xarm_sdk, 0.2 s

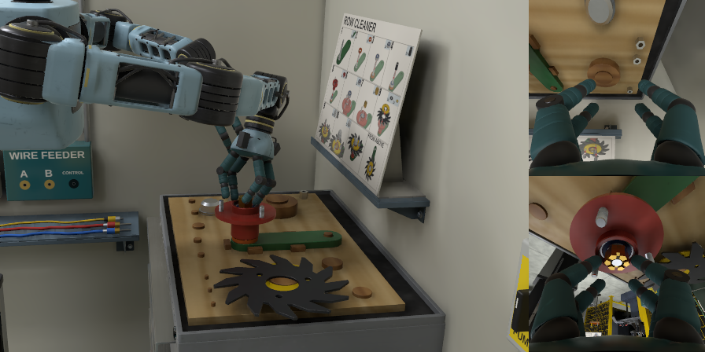R 427 27 131, -27 -27 -93, 71 -70 0, 36, tips 18 -27 131, 19 26 131, -19 24 131, -19 -24 131. L 452 273 177, 43 -1 -90, 1 100 0, 53, tips 18 35 131, 19 -35 131, -19 -34 131, -19 34 131. Base. Camera 217 -1198 563, 19 93 -30, 98 -19 4
right.set_servo_cartesian([426.7, 26.6, 131.1, -179.9, 22.2, 45.2])
right.set_gripper_position(277)
right.move_thumb(18.3, -26.6, 131.2)
right.move_index(18.6, 25.9, 131.3)
right.move_middle(-18.6, 24.0, 130.7)
right.move_ring(-18.6, -24.4, 131.1)
left.set_servo_cartesian([452.3, 272.5, 176.6, -179.8, 25.3, 179.7])
left.set_gripper_position(404)
left.move_thumb(18.1, 34.8, 130.9)
left.move_index(18.6, -34.5, 130.9)
left.move_middle(-18.6, -33.6, 130.8)
left.move_ring(-18.6, 34.0, 130.9)
base.move(0.0, 0.0, 0.0)

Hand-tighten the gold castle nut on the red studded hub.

right.set_servo_cartesian([434.4, 22.4, 131.6, -180.1, 22.7, 79.2])
right.set_gripper_position(183)
right.move_thumb(18.3, -22.7, 130.4)
right.move_index(18.6, 20.7, 130.2)
right.move_middle(-18.6, 20.3, 129.7)
right.move_ring(-18.6, -19.7, 130.1)
left.set_servo_cartesian([452.6, 272.2, 176.7, -179.8, 25.3, 179.7])
left.set_gripper_position(400)
left.move_thumb(18.1, 34.6, 130.9)
left.move_index(18.6, -34.7, 130.8)
left.move_middle(-18.6, -33.8, 130.7)
